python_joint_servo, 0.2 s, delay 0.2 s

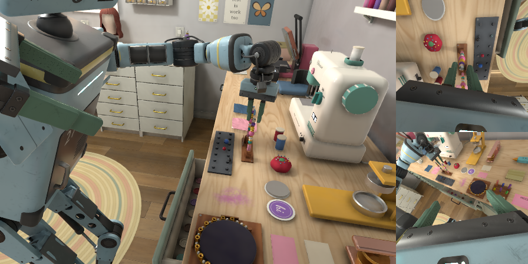R joints 36 81 59 136 -55 94 35, 268 -319 410, 62 48 -62, 49 -86 -17, 110. L joints 113 18 -79 63 -94 100 -71, 616 133 165, 0 -2 -100, -91 42 -1, 23. Torso joints 441. Base. Camera 406 -601 529, 3 86 -50, 100 -1 4
right.servo_j([0.624, 1.411, 1.030, 2.376, -0.955, 1.635, 0.604])
right.gripper.move(0.110)
left.servo_j([1.975, 0.314, -1.376, 1.096, -1.643, 1.737, -1.231])
left.gripper.move(0.023)
torso.move(0.441)
base.move(0.000, 0.000, 0.000)

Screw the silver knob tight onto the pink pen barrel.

left.servo_j([1.966, 0.314, -1.360, 1.100, -1.661, 1.745, -0.361])
